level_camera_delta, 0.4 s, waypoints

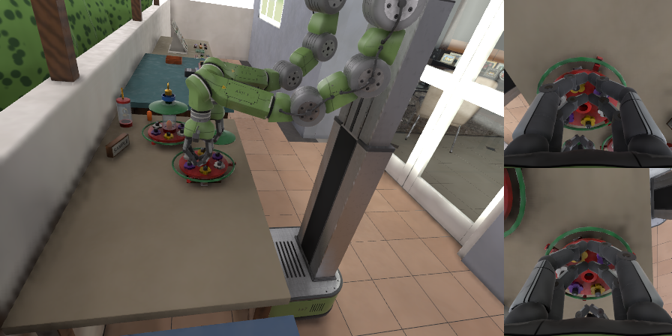R -94 502 948, 2 100 0, 99 -2 -16, 0, tips 18 -7 146, 18 6 146, -18 6 146, -18 -6 146. L -116 501 789, -2 100 0, -100 -2 2, 0, tips 18 6 146, 18 -7 146, -18 -6 145, -18 7 146. Base. Camera 611, 7 54 84, 99 -13 0

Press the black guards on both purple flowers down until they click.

R524500492498537497500t500502499i500497498m500496498r500504499 L479500506500522503500t500498499i500503498m500502499r500495498 B500500500
